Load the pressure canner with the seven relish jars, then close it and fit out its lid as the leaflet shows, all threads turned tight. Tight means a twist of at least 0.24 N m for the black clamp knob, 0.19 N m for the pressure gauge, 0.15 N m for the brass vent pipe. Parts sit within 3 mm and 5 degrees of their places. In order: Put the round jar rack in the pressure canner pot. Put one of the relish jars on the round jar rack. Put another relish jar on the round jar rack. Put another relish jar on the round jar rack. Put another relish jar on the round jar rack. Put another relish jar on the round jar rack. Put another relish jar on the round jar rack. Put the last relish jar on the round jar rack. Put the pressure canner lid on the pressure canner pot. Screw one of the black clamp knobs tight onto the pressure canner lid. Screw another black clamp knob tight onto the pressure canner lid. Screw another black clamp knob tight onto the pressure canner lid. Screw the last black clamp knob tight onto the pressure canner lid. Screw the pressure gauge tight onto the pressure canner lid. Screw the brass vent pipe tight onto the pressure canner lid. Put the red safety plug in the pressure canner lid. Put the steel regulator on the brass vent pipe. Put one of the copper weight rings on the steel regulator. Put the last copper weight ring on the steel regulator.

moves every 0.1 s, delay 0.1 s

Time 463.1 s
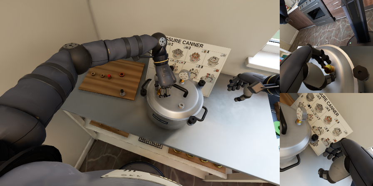C557 R598611325500600500492500600034t516522624i521571625m504572625r487572621l472574609e617606237 L527630340500600500463500593033t520477623i525428625m505430625r490459557l478460553e453570329 E512557

Lt495506501i499496500r500501503l500501503
Lt498501500m501499500r500499505l500500502
L500494500t499499500l501500502
L500484500r500499503
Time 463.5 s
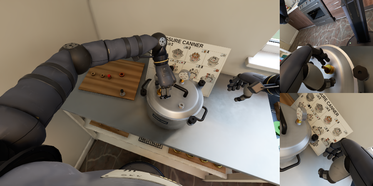C557 R598611325500600500492500600034t516522624i521571625m504572625r487572621l472574609e617606237 L527629340500600500463500593043t516483624i524424625m506425625r490459563l478461556e453570329 E512557

L500472502500496500500r500500502l501500502
L499463506500491500500l500500502
L497467513500483500500e484482504
L497483519500474500500r500501501l500500501
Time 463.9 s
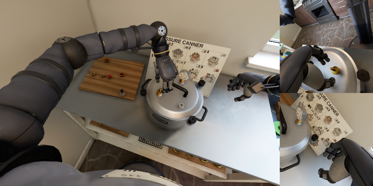C557 R598611325500600500492500600034t516522624i521571625m504572625r487572621l472574609e617606237 L526616343500600500451500587043t515482624i524424625m506425625r490459565l479461559e448564331 E512557

L497497523500468500500
L497503525500466500500
L498503525500466500500e479497499
L500503523500466500500
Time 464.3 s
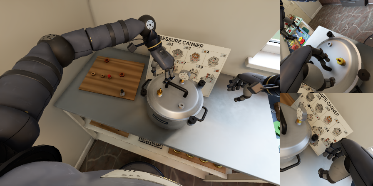C557 R598611325500600500492500600034t516522624i521571625m504572625r487572621l472574609e617606236 L526616353500600500416500554043t515482624i524424625m506425625r490460566l479461559e439563330 E512557

L503503522500466500500
L506504521501466500500
L509505520501466500500
L511505518500466500500
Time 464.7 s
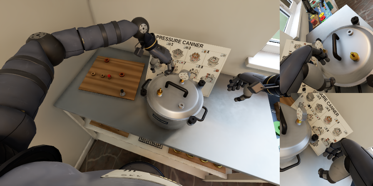C557 R598611325500600500492500600034t516522624i521571625m504572625r487572621l472574609e617606237 L528618362499600500400499507043t515482624i524424625m506425625r490460566l479461559e435562330 E512557

L513506518500466500500e504489502
L515506517501466499500e511486504
L516506516501465499500
L516506516500465500500
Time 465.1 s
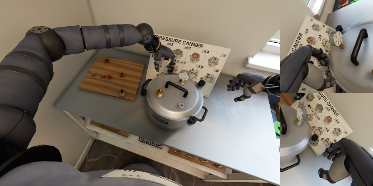C557 R598611325500600500492500600034t516522624i521571625m504572625r487572621l472574609e617606236 L534621370500600500409500458043t515482624i524424625m506425625r490460566l479461559e439557331 E512557

L515506516500465500500
L515506517500465500500
L515506517500466500500
L515506517500466500500e539503499
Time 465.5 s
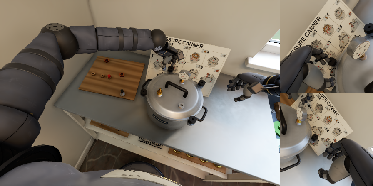C557 R598611325500600500492500600034t516522624i521571625m504572625r487572621l472574609e617606236 L540623377500600500440500420043t515482624i524424625m506425625r490460566l479461559e450558332 E512557

L514505515501469500500
L512504512501474501500
L508505509500480501500
L505506506500487500500
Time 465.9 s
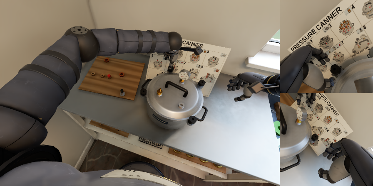C557 R598611325500600500492500600034t516522624i521571625m504572625r487572621l472574609e617606237 L545625382500600500472500404043t515482624i524424625m506425625r490460566l479461559e462558331 E512557

R499500500 L502505503500493500500
hold
hold
hold
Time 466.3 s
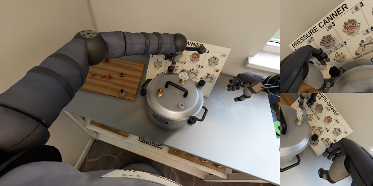C557 R598611325500600500492500600034t516522624i521571625m504572625r487572621l472574609e617606237 L546627383500600500481500402043t515482624i524424625m506425625r490460566l479461559e467560329 E512557

L500509500
L501518500
L501522500
L500519500
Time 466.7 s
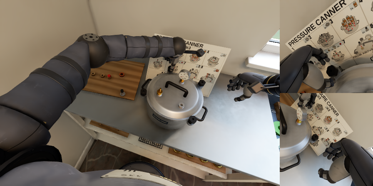C557 R598611325500600500492500600034t516522624i521571625m504572625r487572621l472574609e617606237 L546632383500600500481500402043t515482624i524424625m506425625r490460566l479461559e469564328 E512557

L500512500
hold
hold
hold
Lt500495500i500505500m500504500
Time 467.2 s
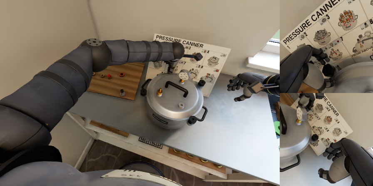C557 R598611325500600500492500600034t516522624i521571625m504572625r487572621l472574609e617606237 L546635383500600500481500402043t515482624i524424625m506425625r490460566l479461559e469566328 E512557

hold
Li500505500m500504500
Lt500496500i500505500m500504500
Li500505500m500504500
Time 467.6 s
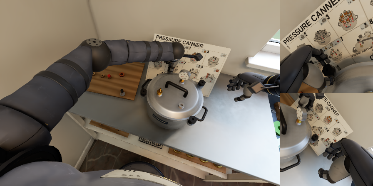C557 R598611325500600500492500600034t516522624i521571625m504572625r487572621l472574609e617606237 L546635383500600500481500402034t516478624i524429625m506429625r490460566l479461559e469566328 E512557

Lt499501500i500505500m500504500
Li500505500m500504501
Lt500498500i500501500m500499500
Lt501484497i499507498m500505498r500500499l500499499
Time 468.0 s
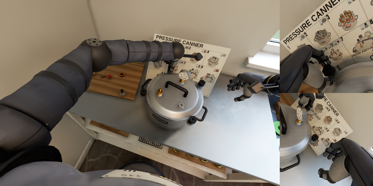C557 R598611325500600500492500600034t516522624i521571625m504572625r487572621l472574609e617606237 L546635384500600500481500402030t515479625i524434626m506433626r490460566l479461559e469565328 E512557

Lt503470490i498513495m499512494r500500497l501500498
Lt503467488i498516494m499514494l501500497
Lt503467488i498517494m500515494r500500497l501499497
Lr500500497l501500497
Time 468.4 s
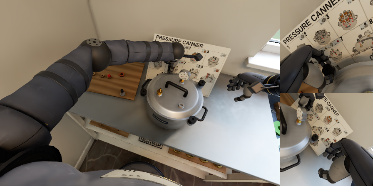C557 R598611325500600500492500600034t516522624i521571625m504572625r487572621l472574609e617606237 L546636383500600500481500402025t515474624i524435625m506434624r490460563l479461556e469566328 E512557

Lt503468488i497517494r500500497l500500498
L500500500500502500500t503465485i496519493m499516493r500500497l500500498
L500500500500507500500t503463485r500500497l500500498e493496501
L500499500500513500500t503464485l500499498
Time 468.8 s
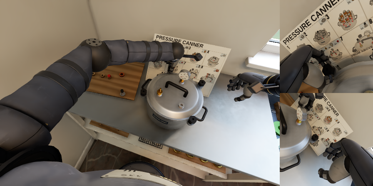C557 R598611325500600500492500600034t516522624i521571625m504572625r487572621l472574609e617606237 L546636383500600500477500403025t516474624i523435625m506434624r491460559l479460553e468565328 E512557

L499499501500516500500r500499498
L499500501500517499500
L500500500500517499500
L500499500501517500500t497464485i498520493m500514494r499499499l500499499
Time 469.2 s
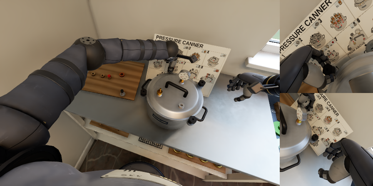C557 R598611325500600500492500600034t516522624i521571625m504572625r487572621l472574609e617606237 L546636384500600500455500411024t522474624i522434625m505436624r491459557l479460552e464565329 E512557

L500500500500516500500
L500500500500514500500t492464485i499521492r499499499
L500499500500511500500
L500499500500509500500t489464485r500498499e498497501
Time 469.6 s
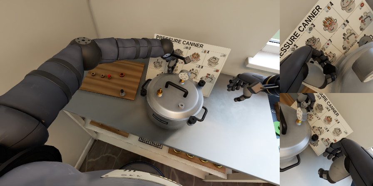C557 R598611325500600500492500600034t516522624i521571625m504572625r487572621l472574609e617606237 L546636384500600500439500421023t523474624i524435625m505436624r490458556l478459551e461566329 E512557

L499500501500506500500
L499500501500504500500t489464485i496518494
hold
Lt487464485
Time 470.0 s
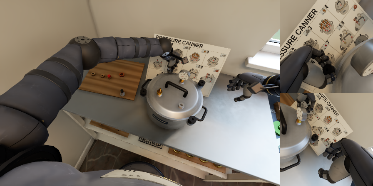C557 R598611325500600500492500600034t516522624i521571625m504572625r487572621l472574609e617606237 L546636384500600500434500425023t523474624i524436625m504436624r490457556l478459551e461565330 E512557

hold
Lt486464484m501514494
L498500502500502500500
L498500502500506500500
L498500502500507500500
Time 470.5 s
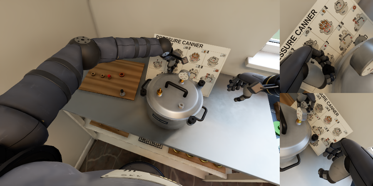C557 R598611325500600500492500600034t516522624i521571625m504572625r487572621l472574609e617606237 L546636383500600500433500426023t521474624i523436625m504436625r490457556l478459551e461565330 E512557

L498500502500506500500
L498500502500505500500
hold
hold
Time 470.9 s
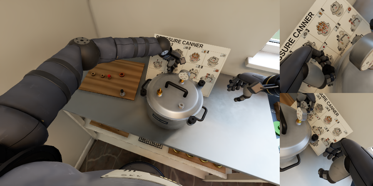C557 R598611325500600500492500600034t516522624i521571625m504572625r487572621l472574609e617606237 L546636383500600500428501431023t521474624i523436625m504435625r490457556l478459551e461566330 E512557

hold
Lt492472489i499513495m501512495
Lt495490498i500504499m501504499
Lt500501500i500499500m500499500
Lt499502500i499498500m500498500
Lt498503500i499497500m500496500
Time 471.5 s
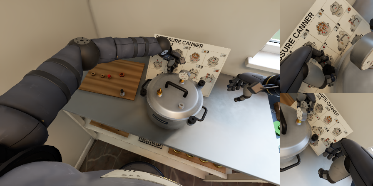C557 R598611325500600500492500600034t516522624i521571625m504572625r487572621l472574609e617606237 L546636383500600500427501431026t523476624i524435625m505435625r490457556l478459551e460566330 E512557

Lt498503500i499496500m500496500
Lt495507499i500490500m500492500r500502503l500500503
Lt494506500m501493500r500504505l500501503
Lt495503500i500495500r500501505l501502506
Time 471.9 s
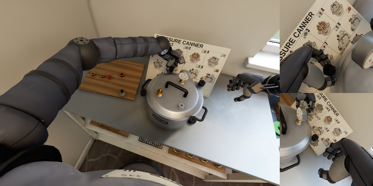C557 R598611325500600500492500600034t516522624i521571625m504572625r487572621l472574609e617606237 L546636384500600500427500431039t519482624i523427625m505428625r490458558l478459553e460566329 E512557

Li500499500r500500503
L500498499t499499500m501499500r500500502l500500503
L499491499t499499500r500500502l500500502
L496483501r500500502l500500502
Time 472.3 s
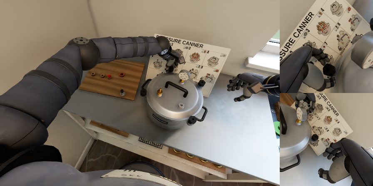C557 R598611325500600500492500600034t516522624i521571625m504572625r487572621l472574609e617606237 L546634383500600500427500431043t516483624i523424625m506424625r490459563l478460558e460565330 E512557

L481482504500498500500r500500502
L465489506500497500500r500500502
L451503508500497500500e458495502
L444515510500496500500r500500502e458502499
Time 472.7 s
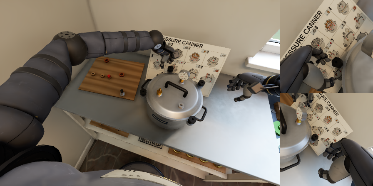C557 R598611325500600500492500600034t516522624i521571625m504572625r487572621l472574609e617606237 L536630385500600501429501429043t515482624i523424625m506424625r490459565l478461559e451562331 E512557

L441521511499496500500r500501501e457506495
L442522510499496500500e461507494
L443522509500496500500e463507492
L443522510500496500500e465508490
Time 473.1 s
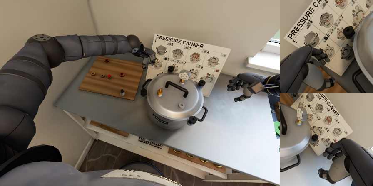C557 R598611325500600500492500600034t516522624i521571625m504572625r487572621l472574609e617606236 L511638390500600500434500425043t515482624i523424625m506424625r490460566l478460559e434564329 E512557

L442522510500496500500e469508490
L442522510500496501500e472508489
L443522510500496500500e474507488
L443522510500495500500
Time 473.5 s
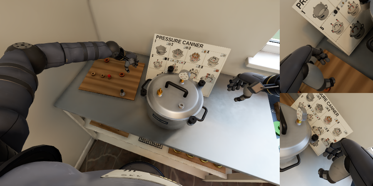C557 R598611325500600500492500600034t516522624i521571625m504572625r487572621l472574609e617606237 L484649394500600500439500421043t515482624i523424625m506424625r490460566l478460559e418568323 E512557

L442522511500495500500
L443521510500496500500
L447520509500496500500
L453518509500497500500
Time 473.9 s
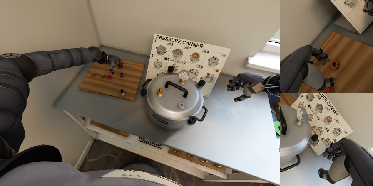C557 R598611325500600500492500600034t516522624i521571625m504572625r487572621l472574609e617606237 L463657398500600500443500418043t515482624i523424625m506424625r490460566l478460559e411571319 E512557

L466515506500498500500
L479511504
L492506502500499501500
L498502500
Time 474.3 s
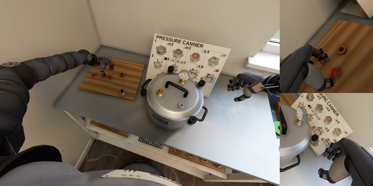C557 R598611325500600500492500600034t516522624i521571625m504572625r487572621l472574609e617606237 L450662400501600500446500416043t515482624i523424625m506424625r490460566l478460559e409577316 E512557

hold
hold
hold
L501508500t500495500i500505500m500504500
L502516500
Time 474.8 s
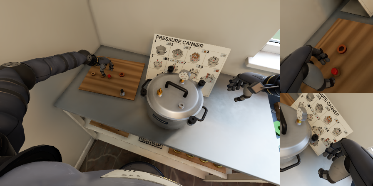C557 R598611325500600500492500600034t516522624i521571625m504572625r487572621l472574609e617606237 L450663400500600500446500416043t515482624i523424625m506424625r490460566l478460559e409577316 E512557

L503520500t500495500i500505500m500504500
L502518501t500499500i500501500m500500501
L500511500t500491498i500504499m500504499r500500499l501500499
Lt500498500i500501500m500503500r500499500l501500500
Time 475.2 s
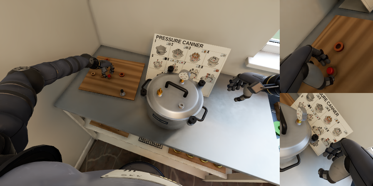C557 R598611325500600500492500600034t516522624i521571625m504572625r487572621l472574609e617606237 L450670400500600500446500416033t515477624i523430625m506428625r490460566l478460559e414583316 E512557

Lt501489498i500506499m500506498r500500499l500500499
Lt500502501i500499501m500499501r500500501l500500501
Lt500503501m500499501
Lt499506501
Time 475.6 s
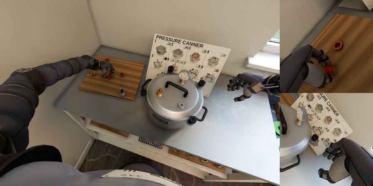C557 R598611325500600500492500600034t516522624i521571625m504572625r487572621l472574609e617606237 L450671400500600500446500416022t516470623i523434625m506433624r490460565l479461559e414583316 E512557

L501500501i500499500
hold
hold
hold
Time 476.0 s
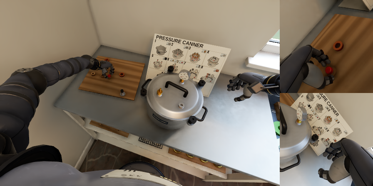C557 R598611325500600500492500600034t516522624i521571625m504572625r487572621l472574609e617606237 L450671401500600500446500416030t515476624i523431626m506431625r490460566l479461560e415583316 E512557

Lt500495500i500506500m500505500
hold
Lt500495500i500506500m500506500
Lt500496500i500506500m500506500
Lt500496500i500506500m500506500
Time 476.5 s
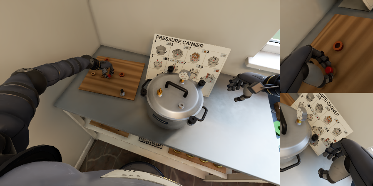C557 R598611325500600500492500600034t516522624i521571625m504572625r487572621l472574609e617606237 L450671401500600500446500416018t515471624i524438626m506438626r490460566l479461560e415583316 E512557

Lt500501500i500506500m500506500
Lm500500499
L500500500t501492498i499503498m500503498r500500499l500500499
Lt502484496i499504498m500504498r500500497l500500497
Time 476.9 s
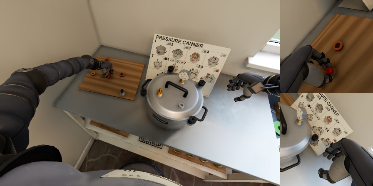C557 R598611325500600500492500600034t516522624i521571625m504572625r487572621l472574609e617606237 L450671401500600500446500416015t515472625i524443626m506441625r490460566l479461560e415583316 E512557

Lm500505498
L500494500t501488497i499506498m500506498r500500497l501500497e497493502
L501485500r500500497l501499498e491486502
L503472497m499507497r500500497l501499498e482475501
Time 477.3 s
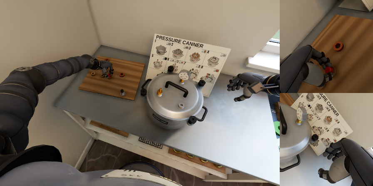C557 R598611325500600500492500600034t516522624i521571625m504572625r487572621l472574609e617606237 L450669401500600500446500416012t515469624i524442625m507441625r490460563l479460556e414582316 E512557

L507459488500499500500t501487496r500500497l500500498
L512457477500497500500t501486496i499507498r500500497l500500498
L519466466500496500500t501485495m500508496l500500498
L524475458499495500500t501483495i498508497r500499497l500499498
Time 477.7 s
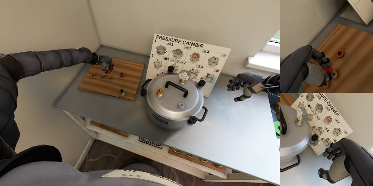C557 R598611325500600500492500600034t516522624i521571625m504572625r487572621l472574609e617606237 L456652392499600501449500414012t515468624i524442626m506441625r490460559l479460553e402566315 E512557

L529479453499494500500i498508497l500499498
L532480450499493499500
L533481447500493499500r499499499l500499499
L533480447500493500500
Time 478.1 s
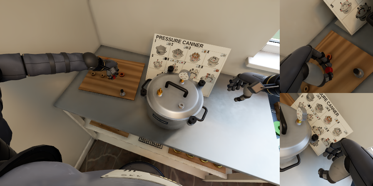C557 R598611325500600500492500600034t516522624i521571625m504572625r487572621l472574609e617606237 L467644374500600500456500410012t515468624i524442625m507441625r490459557l478459551e395564310 E512557

L533480447500493500500
L533481447499494500500r500498499
L534482447499494500500
L536482449499493500500e522508516
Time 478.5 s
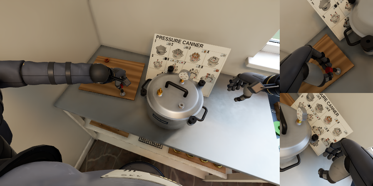C557 R598611325500600500492500600034t516522624i521571625m504572625r487572621l472574609e617606237 L482635349500600501467501406012t515468624i524442625m507441625r490457556l478458551e396568310 E512557

L540482453499493500500e535510523
L545483458499493500500e547513527
L551485465499493501500e561517528
L556487473500493501500e571516526
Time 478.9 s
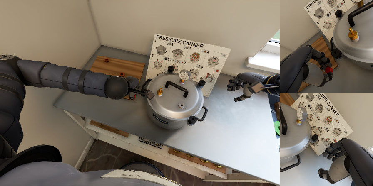C557 R598611325501600500492500600034t516522624i521571625m504572625r487572621l472574609e617606237 L501628331500600500477500403012t515468624i524442625m507441625r490457556l478458551e415574321 E512557

L560488482500494501500e576513520
L562490488500494500500e576509513
L564491494500494500500e574506506
L563493497500494500500e571503499
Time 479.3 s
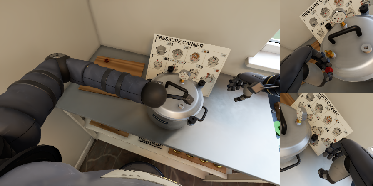C557 R598611325500600500492500600034t516522624i521571625m504572625r487572621l472574609e617606237 L527623325500600500486500401012t515468624i524442625m507441625r490457556l478458551e447578327 E512557

L559493499500494500500e563500495
L551495499500495500500e553498492
L537498499e537499492
L522500499500499499500e521500494
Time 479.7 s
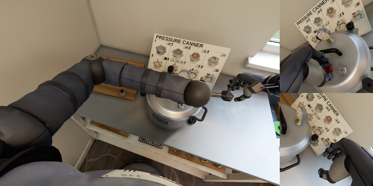C557 R598611325500600500492500600034t516522624i521571625m504572625r487572621l472574609e617606237 L547622325499600500493500400012t515468624i524442625m507441625r490457556l478458551e466578325 E512557

L509501500500499499500e509500497
hold
hold
hold
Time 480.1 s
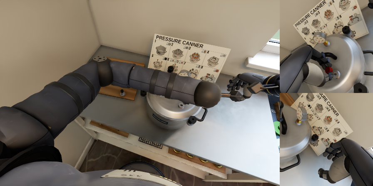C557 R598611325500600500492500600034t516522624i521571625m504572625r487572621l472574609e617606236 L551622325500600500494500400012t515468624i524442625m507441625r490457556l478458551e473578323 E512557

hold
L499506498t501481493i499509497m499510495
L498511496t502477491i498510496m499512494
L498513496
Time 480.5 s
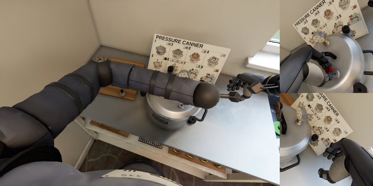C557 R598611325500600500492500600034t516522624i521571625m504572625r487572621l472574609e617606237 L551624325500600500494500400011t515468624i524442625m506441625r490457556l478458551e472578323 E512557

L498511498i498511496
L499510499
L500508500
L500507500
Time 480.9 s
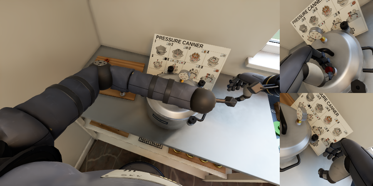C557 R598611325500600500492500600034t516522624i521571625m504572625r487572621l472574609e617606237 L551628324500600500494500400011t515468624i525443625m506441625r490457556l478458551e472581322 E512557

L500508499
L500510499500500500500
L500511500
L500513500
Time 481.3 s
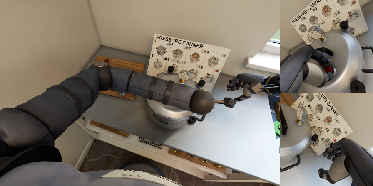C557 R598611325500600500492500600034t516522624i521571625m504572625r487572621l472574609e617606237 L551630324500600501494501400010t515468624i525443625m506441624r490457556l478458551e472582322 E512557

L500515500m499511496
L499514500
hold
hold
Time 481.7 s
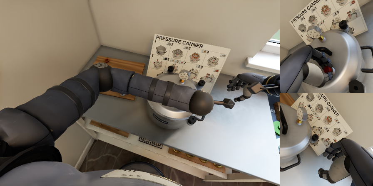C557 R598611325500600500492500600034t516522624i521571625m504572625r487572621l472574609e617607237 L551631324501600501494501400010t515468623i525444625m505442624r490457556l478458551e472583322 E512557

hold
L498506500t502483494i498507497m500508497
L498502500t500494498i499502499m500503499
L499499500t500501500i500499500m500499500
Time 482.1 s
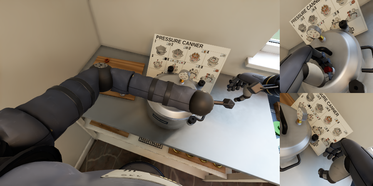C557 R598611325500600500492500600034t516522624i521571625m504572625r487572621l472574609e617606237 L551631324500600500494500400011t515468624i525443625m505442624r490457556l478458551e471583322 E512557

L499496500t500502500i500498500m500498500
Lt500503500i500497500m500497500
Lt500503500i500496500m500496500
Lt500506500i500490500m500493501r500502504l501502503
